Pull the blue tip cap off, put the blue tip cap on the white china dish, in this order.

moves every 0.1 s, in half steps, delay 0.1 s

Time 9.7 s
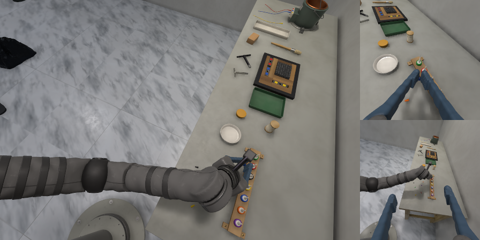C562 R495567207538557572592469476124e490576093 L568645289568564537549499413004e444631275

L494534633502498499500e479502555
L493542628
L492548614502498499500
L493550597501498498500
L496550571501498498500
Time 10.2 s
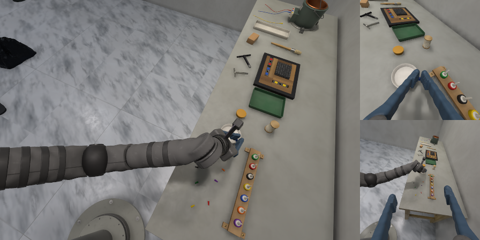C562 R495567207538557572592469476124e490576093 L567653314567563539550500413004e441631284

L497544551
L499530529
hold
hold
hold
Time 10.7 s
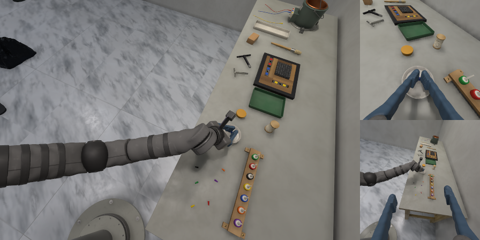C562 R495567207538557572592469476124e490576093 L566659322568562539550500414004e440631285

hold
L500508500501500498500
L500516500
L500520500
L502520501
L500516500
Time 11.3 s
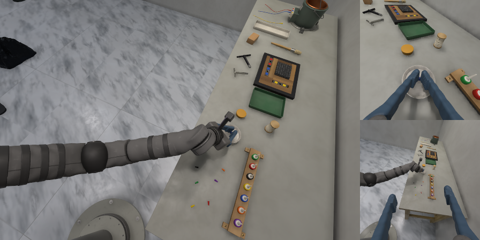C562 R495567207538557572592469476124e490576093 L566661322568562539550500414004e440632284

L499512502500500500517
hold
hold
L500502500
hold
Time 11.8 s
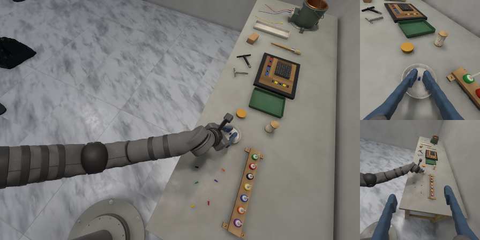C562 R495567207538557572592469476124e490576093 L566663322568562539550500414023e440632284

hold
L500498500
L497488497
L493476496
L482456489
L473438485500500500537
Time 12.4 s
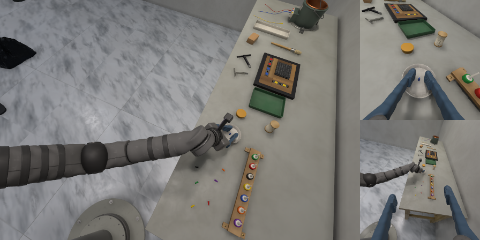C562 R495567207538557572592469476124e490576093 L566661322568562540550500414023e439633284

L459420475
L448408470500500500540
L443412466500500500540
L445420467500500500540
L454438471499500502540
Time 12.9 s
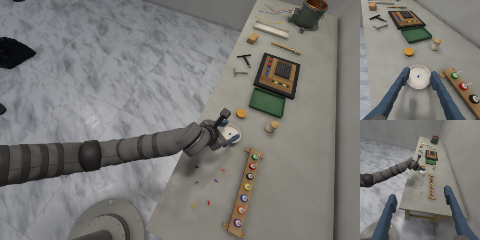C562 R495567207538557572592469476124e490576093 L557646317569561540550499414070e434636287

L463454478499500502540
L476470488499500502523
hold
hold
hold
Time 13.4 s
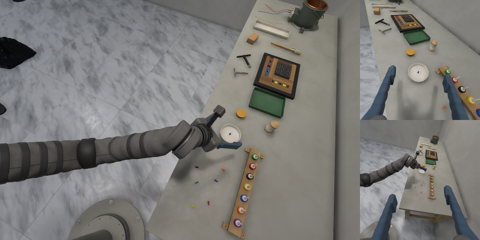C562 R495567207538557572592469476124e490576093 L551638314568562539550500414124e432636289

hold
hold
hold
hold
hold
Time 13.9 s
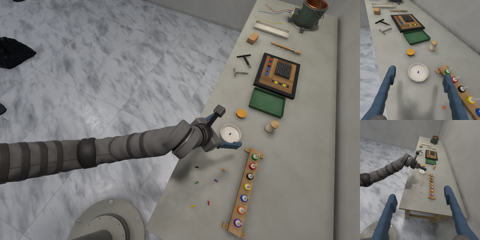C562 R495567207538557572592469476124e490576093 L551638314568562539550500414124e432636289

hold
hold
hold
hold
hold
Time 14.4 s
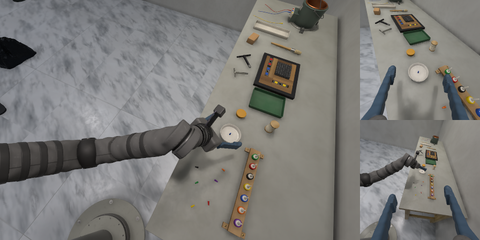C562 R495567207538557572592469476124e490576093 L551638314568562539550500414124e432636289

done
